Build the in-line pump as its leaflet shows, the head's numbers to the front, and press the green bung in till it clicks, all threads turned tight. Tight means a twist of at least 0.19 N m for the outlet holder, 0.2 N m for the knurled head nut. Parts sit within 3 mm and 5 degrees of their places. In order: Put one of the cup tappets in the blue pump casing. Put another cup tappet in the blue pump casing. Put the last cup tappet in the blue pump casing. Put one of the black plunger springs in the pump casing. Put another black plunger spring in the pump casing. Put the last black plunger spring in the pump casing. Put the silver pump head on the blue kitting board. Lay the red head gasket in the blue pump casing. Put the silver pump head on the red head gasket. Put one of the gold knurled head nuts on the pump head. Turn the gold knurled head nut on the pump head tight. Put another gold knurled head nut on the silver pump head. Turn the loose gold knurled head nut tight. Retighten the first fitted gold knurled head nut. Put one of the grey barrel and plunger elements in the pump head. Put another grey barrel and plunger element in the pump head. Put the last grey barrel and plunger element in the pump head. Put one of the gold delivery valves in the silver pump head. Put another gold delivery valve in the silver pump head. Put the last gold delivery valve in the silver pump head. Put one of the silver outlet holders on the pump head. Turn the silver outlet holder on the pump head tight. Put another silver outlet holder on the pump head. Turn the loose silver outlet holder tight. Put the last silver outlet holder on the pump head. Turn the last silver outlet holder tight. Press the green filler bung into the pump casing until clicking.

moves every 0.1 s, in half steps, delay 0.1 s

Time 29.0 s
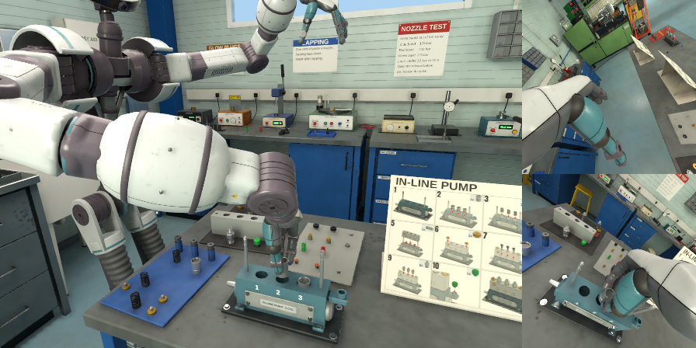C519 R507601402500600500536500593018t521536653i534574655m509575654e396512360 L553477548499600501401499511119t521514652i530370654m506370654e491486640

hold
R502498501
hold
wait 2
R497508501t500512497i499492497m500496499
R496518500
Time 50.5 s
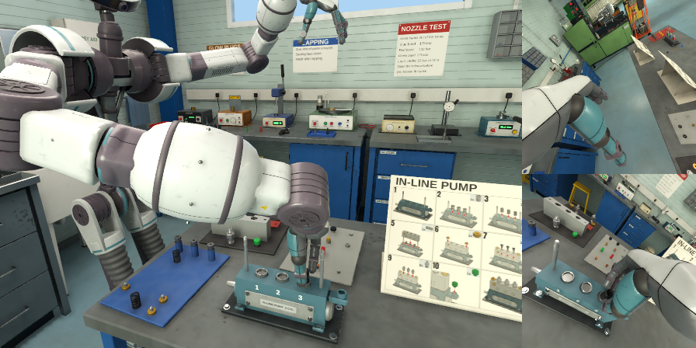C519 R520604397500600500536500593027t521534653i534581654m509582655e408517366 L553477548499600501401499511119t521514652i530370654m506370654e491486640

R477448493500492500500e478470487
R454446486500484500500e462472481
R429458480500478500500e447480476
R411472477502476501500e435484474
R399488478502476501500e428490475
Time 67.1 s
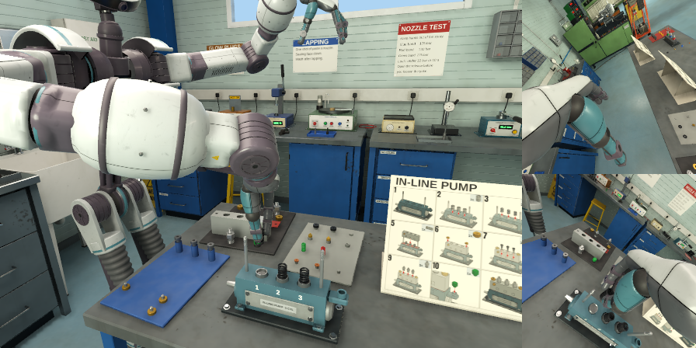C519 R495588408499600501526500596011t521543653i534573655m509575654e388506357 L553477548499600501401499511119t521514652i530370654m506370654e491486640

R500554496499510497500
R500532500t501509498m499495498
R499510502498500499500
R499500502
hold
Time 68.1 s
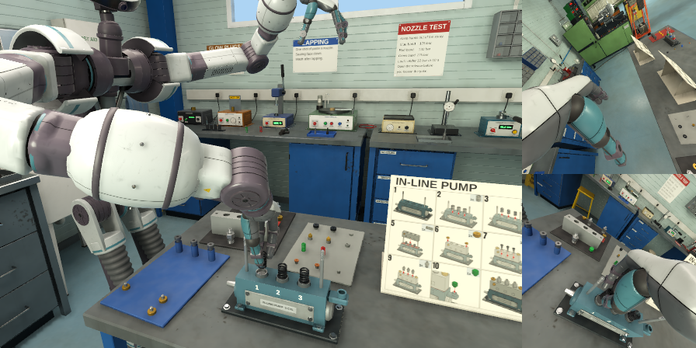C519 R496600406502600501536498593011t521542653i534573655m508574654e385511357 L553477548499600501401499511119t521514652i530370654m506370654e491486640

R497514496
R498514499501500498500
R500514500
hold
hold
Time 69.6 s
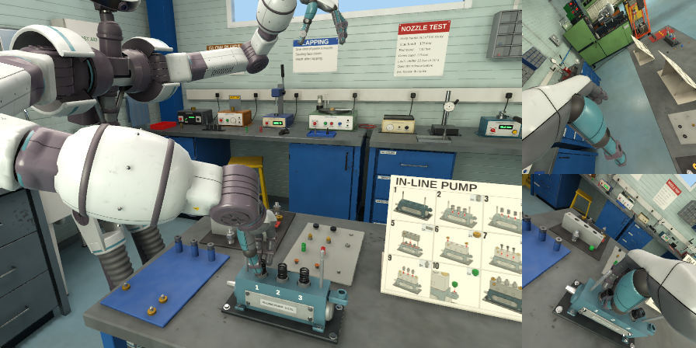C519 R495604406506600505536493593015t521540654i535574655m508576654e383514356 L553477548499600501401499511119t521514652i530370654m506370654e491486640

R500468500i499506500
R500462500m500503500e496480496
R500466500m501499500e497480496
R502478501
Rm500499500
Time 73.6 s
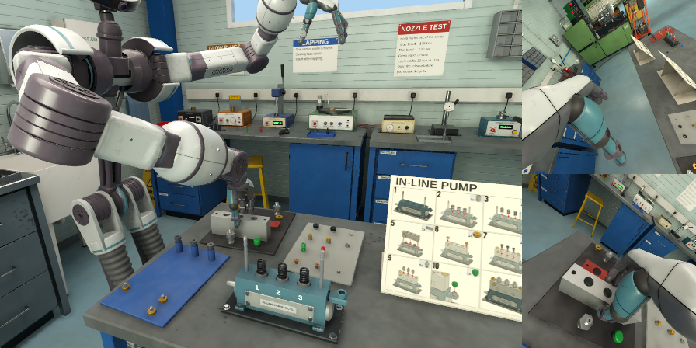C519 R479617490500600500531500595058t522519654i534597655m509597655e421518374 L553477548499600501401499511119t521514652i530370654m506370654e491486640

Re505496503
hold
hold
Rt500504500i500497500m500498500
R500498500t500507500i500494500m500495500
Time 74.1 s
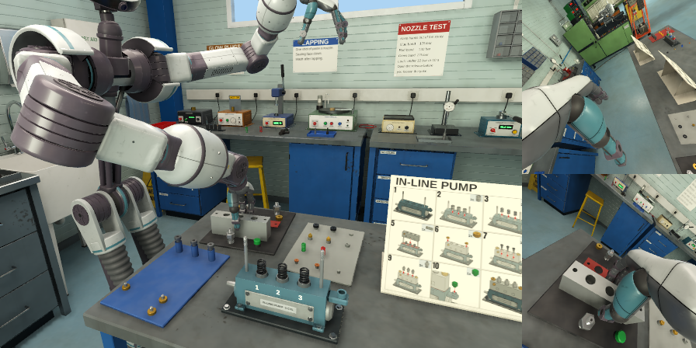C519 R479619490500600500531500595058t522519654i534597655m509597655e421518374 L553477548499600501401499511119t521514652i530370654m506370654e491486640

R500498500m500495500
R500500500t500505500i500494500m500495500
R500502500t500505500i500494500m500495500
Ri500494500m500495500
Rt499500499i500499499m500495500
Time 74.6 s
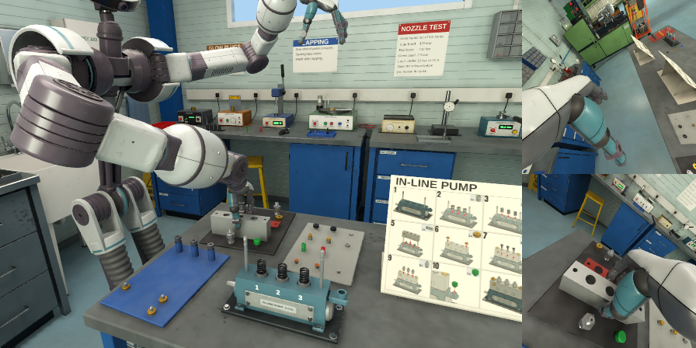C519 R479619490500600500531500595043t522526654i534589655m509590654e421518374 L553477548499600501401499511119t521514652i530370654m506370654e491486640

Rt500503499i500497499m500499500
Rt500513497i499493498m500496498
Rt501522495i499488498m500492497
Rt502528493i498485497m500489496
hold
Rm499489496
hold
R500496500
R500480500
R501458498
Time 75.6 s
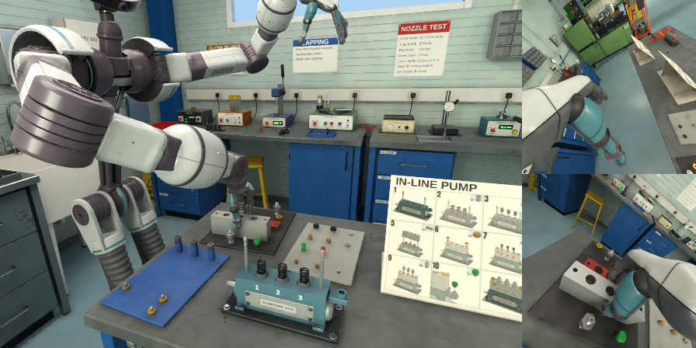C519 R478619489500600500531500595038t521529653i533587655m509588654e421518374 L553477548499600501401499511119t521514652i530370654m506370654e491486640

R506428487500502500500
R509402473500504500500
R512412450500506500500e463448472
R515440429500506500500e454460470
R522484412501506503500t501515495i500492498m500491498e449484472
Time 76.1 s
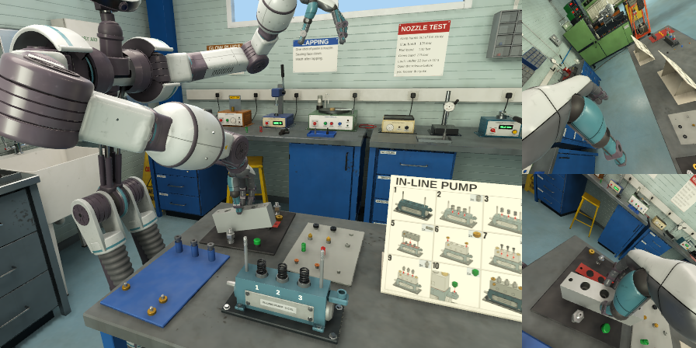C519 R481602483501600500534500594018t522542651i532578653m508582652e415508369 L553476548500600500401499511119t521514652i530370654m506370654e491486640

R527508402501506503500t500506499i500495499m500495500e448500474
R524514412499506502500t498482507i502507503m501506504e456506480
R512512450t498485507i501504503m501504504e477506488
Rt498492505m501500503e495500497
R499500502t500503501i500497501
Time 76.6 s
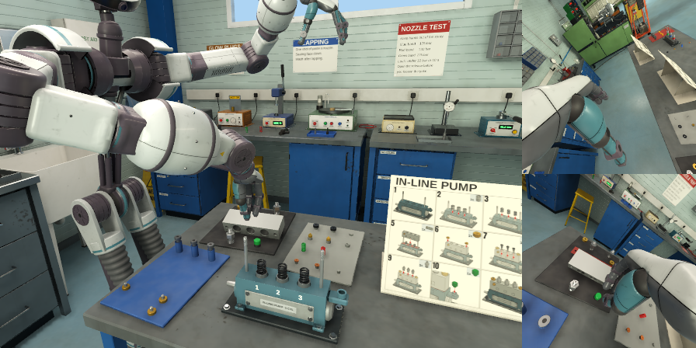C519 R487601463500600500538500592015t522543652i533576654m509579654e404507363 L553477547499600501401499511119t521514652i530370654m506370654e491486640

Rt500506500i500496500m500495500
R500502500500500500500t500506500i500495500m500494500
Rt500505500i500494500m500494500
R501500498t500505500i500495500m500494500
Ri500494500m500494500
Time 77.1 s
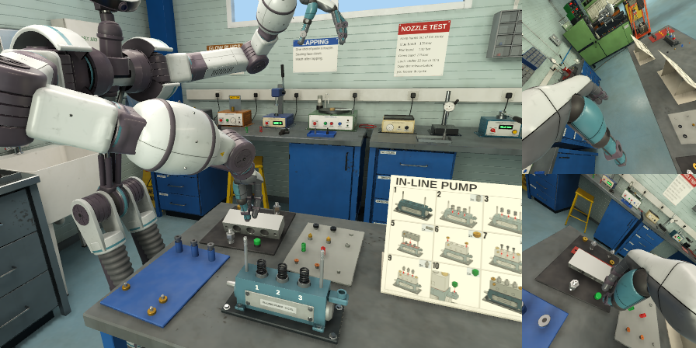C519 R486601463500600500538500592002t522548654i533570655m509571655e404507363 L553477548499600501401499511119t521514652i530370654m506370654e491486640

Rt500504499i500497499m499497499
Rt501508497i499496498m499497498
R501496503t500495500i501508501m500509501
R500490504t500471502i502527502m501529502
R499488506503500499500t500457501i503538501m500533501
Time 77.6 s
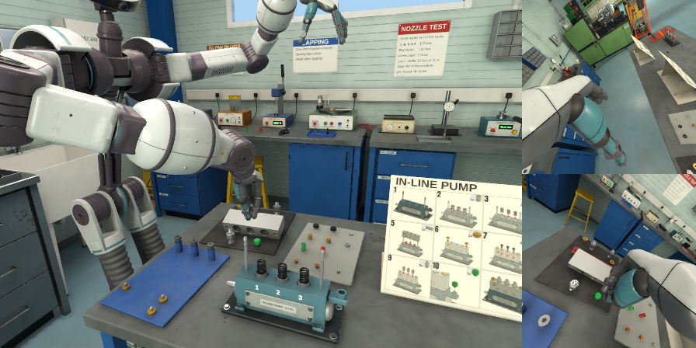C519 R487600463500600500538500592001t522550653i534571655m509572655e404507363 L553477548499600501401499511119t521514652i530370654m506370654e491486640

R501488507t500462500i499526500m500531499
R500492513504500497500t500479498i498519498m500518498
R500496522506498496500
R500500527508498497500m500503500
R501502530511498496500
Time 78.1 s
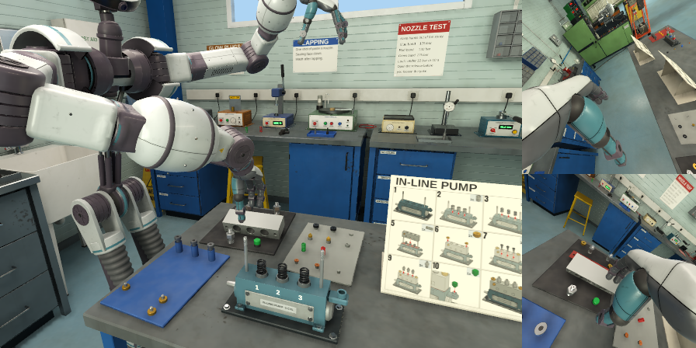C519 R486598467502600504538496593082t522507653i534609655m509609654e404508363 L553477548499600501401499511119t521514652i530370654m506370654e491486640

R500506531512498495500t500499500
R500510531512498495500
R499512533512498495500e504524504
R500514536514498494500e504526506
R500518536514496494500
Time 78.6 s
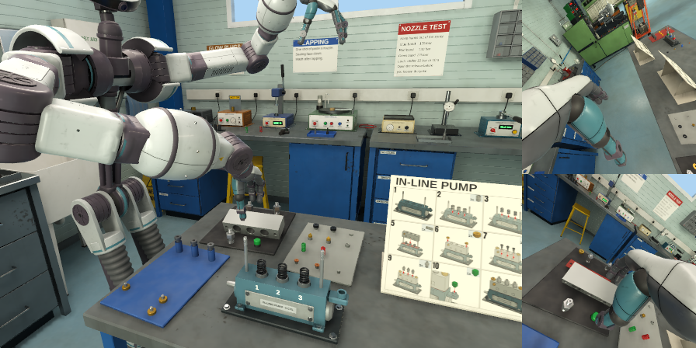C519 R487600475505599513536486592084t521506653i534610654m509610655e405513364 L553477548499600501401499511119t521514652i530370654m506370654e491486640

R502518532512496495500
R498524530512498495500
R500524527512498495500
R501524525512498495500
R500520522511500496500
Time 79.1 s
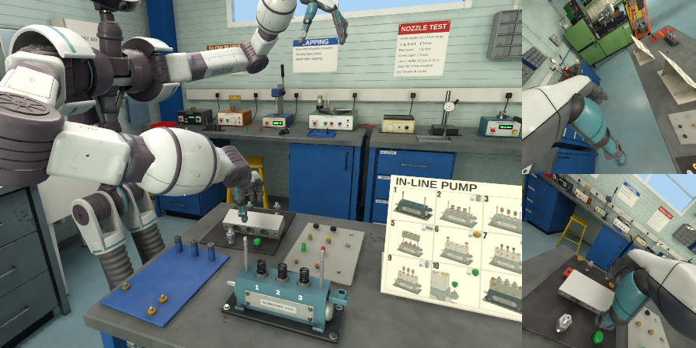C519 R487606485509596526532473591084t522506653i534610654m509610655e405526366 L553477548499600501401499511119t521514652i530370654m506370654e491486640

R499518515508500497500
R500516509
R499516506
R500516504
hold
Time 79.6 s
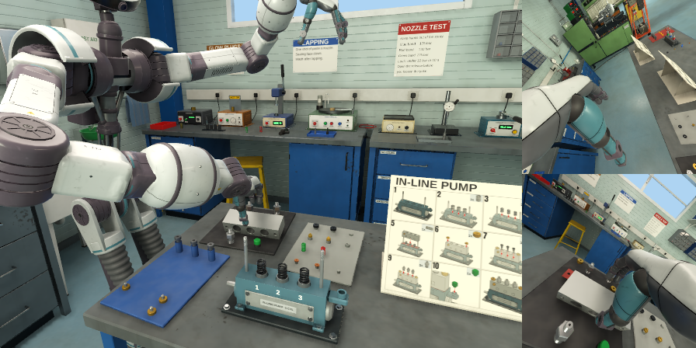C519 R487610489511595530531468589084t522506653i534610654m509610655e404531368 L553477548499600501401499511119t521514652i530370654m506370654e491486640

hold
hold
hold
R501516507
R505530512e511516510
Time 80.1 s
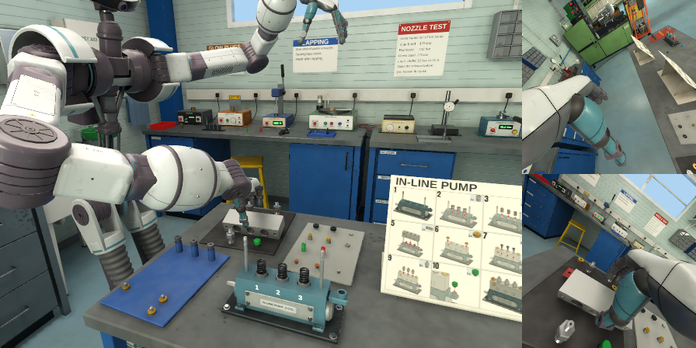C519 R487611489511595530531468589084t522506653i534610654m509610655e405532368 L553477548499600501401499511119t521514652i530370654m506370654e491486640

R504538513501500498500e513522513
R507538513e510522512
R505536512e509524513
R504530509500500500500e508518511
R503516504
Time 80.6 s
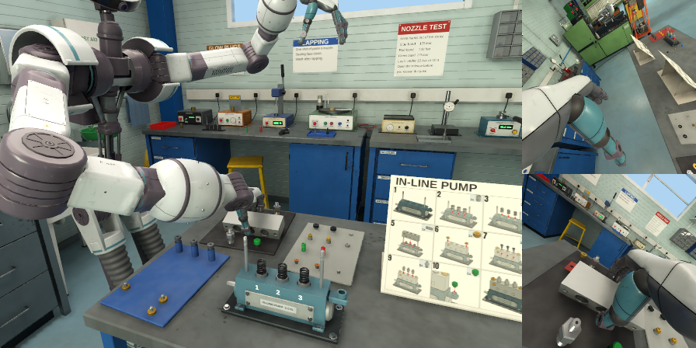C519 R488621493511594531531467589084t522506653i534610654m509610655e407538371 L553477548499600501401499511119t521514652i530370654m506370654e491486640

hold
hold
R500500500
Rt500503500i500498500m500498500
Rt500506500i500495500m500495500
R500498500t500506500i500494500
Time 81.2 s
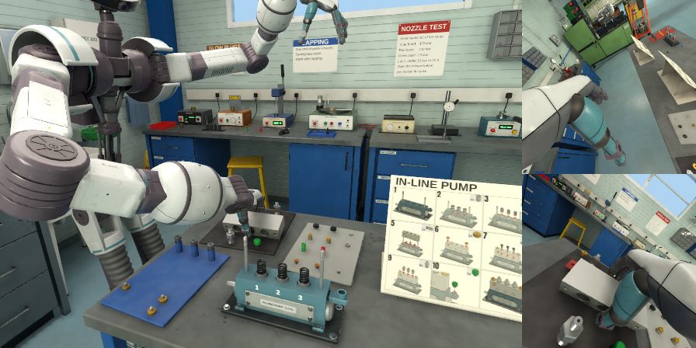C519 R488623493511594531531467589079t522508653i534608654m509608655e408539372 L553477548499600501401499511119t521514652i530370654m506370654e491486640

Rt500506500i500495500m500495500
R500500500t500505500i500495500m500495500
Rt500505500i500495500m500495500
Rt500504500i500495500m500495500
Rt500504500i500500501m500495500
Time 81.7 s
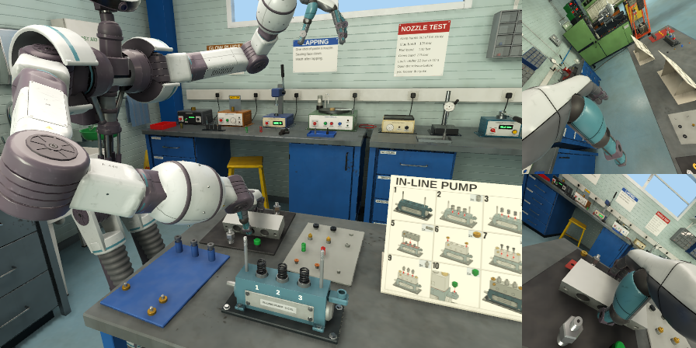C519 R488623493511594531531467589065t522516653i534601655m509601655e408539372 L553477548499600501401499511119t521514652i530370654m506370654e491486640

Rt500504500i500501500m500500499
Rt500499501
Rt500510499i499494499m500493498
R500500500t501523497i499487499m499487498
Rt502532493i499482498m499482496
Rt502529494
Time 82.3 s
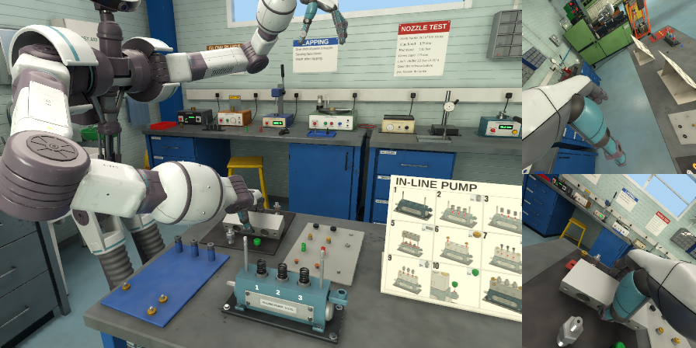C519 R488623494511594531531467589053t522525653i534599655m509599654e408539372 L553477548499600501401499511119t521514652i530370654m506370654e491486640

Rt502527493i499481497m499479495
hold
hold
R501484498m499481495
R501468498
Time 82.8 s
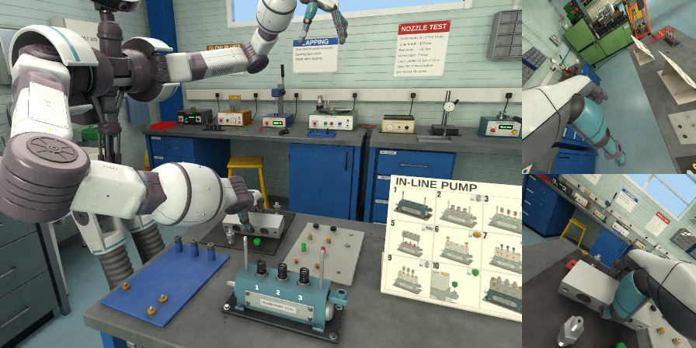C519 R488623493511594531531467589053t522523652i534596655m509597654e408539372 L553477548499600501401499511119t521514652i530370654m506370654e491486640

R499450497
R493440492
R475428474502502501500e468458470
R457430456504502500500e439460460
R444446438504504500500e413472459
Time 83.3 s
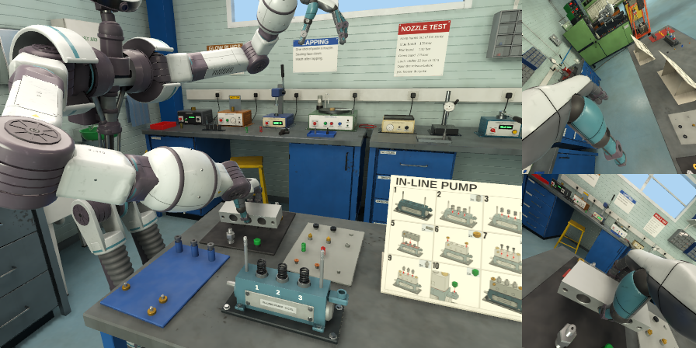C519 R485610490511594531532467589053t522523652i534596655m509596654e405532368 L553477548499600500401499511119t521514652i530370654m506370654e491486640

R434466426e395486460
R428480421504502500500e386492465
R427488423504502500500e384494473
R427496423504504500500e385490480
R427502423e388488486
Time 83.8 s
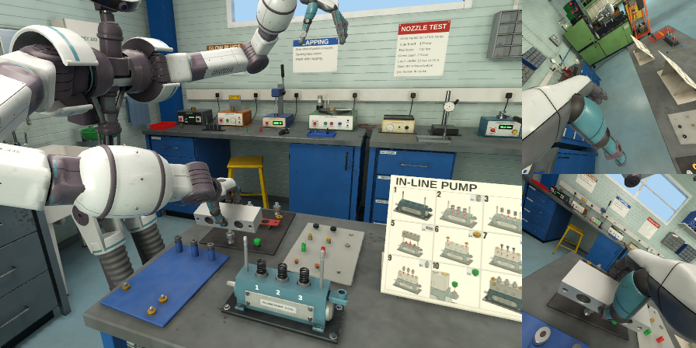C519 R466604468513593535535463586053t522523652i534596655m509596654e371527356 L553476548499600500401499511119t521514652i530370654m506370654e491486640

R427506423504502502500e393488491
R430510422504502502500e402482495
R430514422504504500500e404476499
R430516422e413474503
R429520424502502501500e421474505
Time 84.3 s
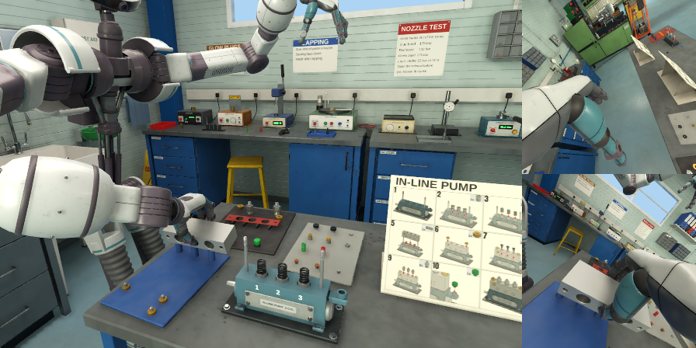C519 R450608449514592537537460584053t522523652i534596655m509596654e348523355 L553477548499600500401499511119t521514652i530370654m506370654e491486640

R432522426504502502500e432472506
R438528433504502502500
R446530442503502499500
R463530463
R482524482
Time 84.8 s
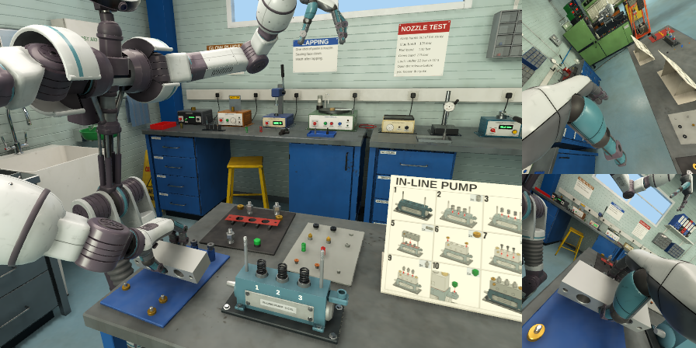C519 R434617431516590540539457582053t522523652i534595655m509596654e331517356 L553477548499600501401499511119t521514652i530370654m506370654e491486640

R496512494499500502500
hold
hold
hold
hold
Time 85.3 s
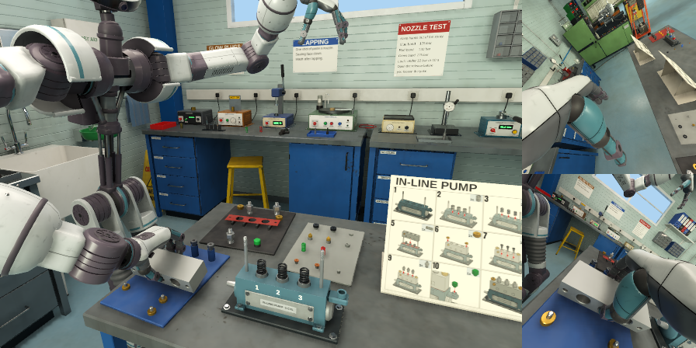C519 R433620429515591540539458582053t522522652i534595655m509596654e331518356 L553477548499600501401499511119t521514652i530370654m506370654e491486640

hold
R499500502
R498506504501500498500
R498508504
R497506501501500498500
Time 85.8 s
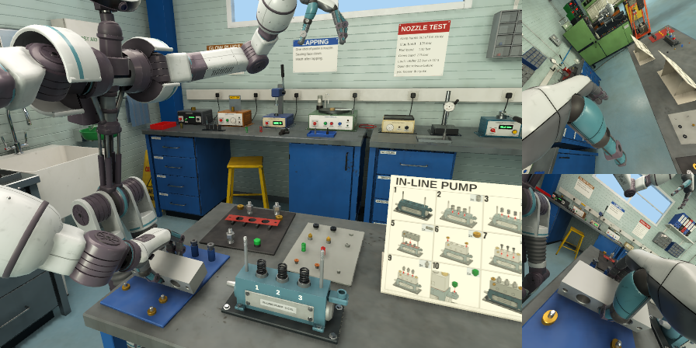C519 R433622430516590540539457582053t522522652i534595655m509596654e331519356 L553477548499600501401499511119t521514652i530370654m506370654e491486640

R498500499
hold
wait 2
R499500502t501515498i499492499m500491498
Rt500501500i500500501m500499500
Rt500499500i500501500m500501500
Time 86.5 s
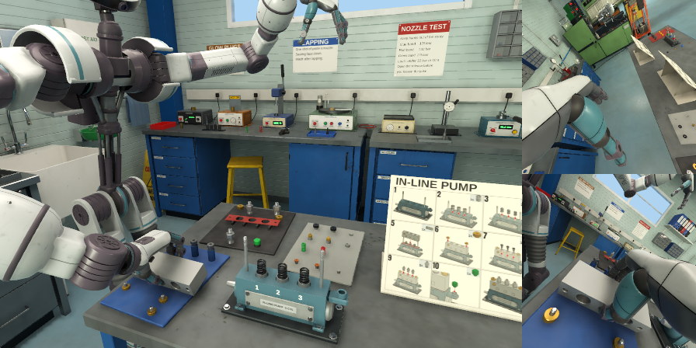C519 R433623430516590540539457581054t522522652i534596655m509596655e331520356 L553477548499600501401499511119t521514652i530370654m506370654e491486640

hold
Rt500499500i500501500m500501500
Ri500501500m500501500
Rt500495500i500505500m500505500
R501498498t500490501i500507500m500508500
R498486495t500486501i500510500m500510500
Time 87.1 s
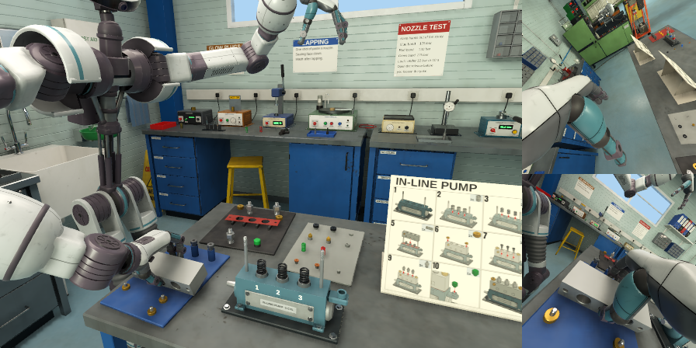C519 R433623430516590540538457582067t521515653i534602655m509602655e331520356 L553477548499600501401499511119t521514652i530370654m506370654e491486640

R495474488i500508500m500508500
R493464483t500495500
R492460480
R493462483
R495470488
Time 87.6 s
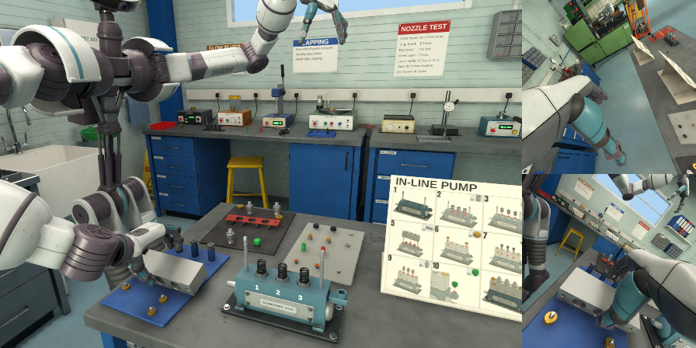C519 R431614426516590540539457582084t521506653i534610655m509610655e326514356 L553477548499600501401499511119t521514652i530370654m506370654e491486640

R498484495
hold
R501500498
hold
hold
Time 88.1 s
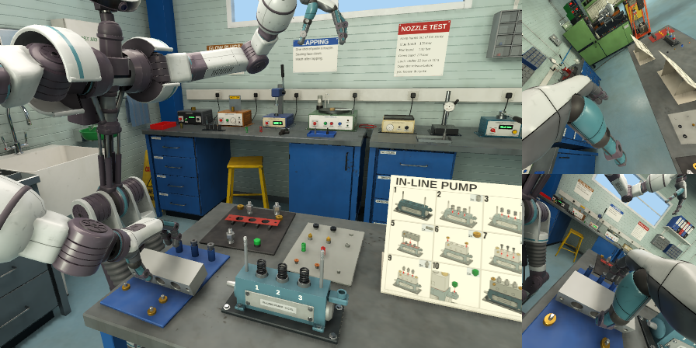C519 R431612425516590540538457582084t521506653i534610655m509610655e325513356 L553477548499600501401499511119t521514652i530370654m506370654e491486640

hold
Ri499502500m500499500
Rt500495500i497506500m499484496
Rt500489500i493513500m498458476
Rt500484499i492513499m499451454
Rt500486498i492512497m500466451
Ri494506498m501487470
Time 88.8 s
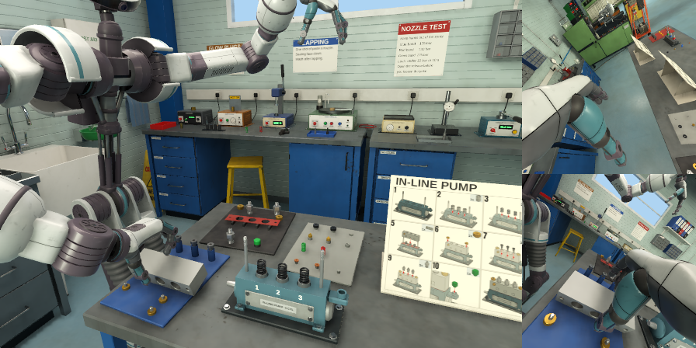C519 R431612425516590540538457582081t521491653i526624654m507561618e325513356 L553477548499600501401499511119t521514652i530370654m506370654e491486640

Ri497504499
Rm501499493
hold
R503488504t500509501i500496501m500500496
R505470507497498501500t500512502i500493502
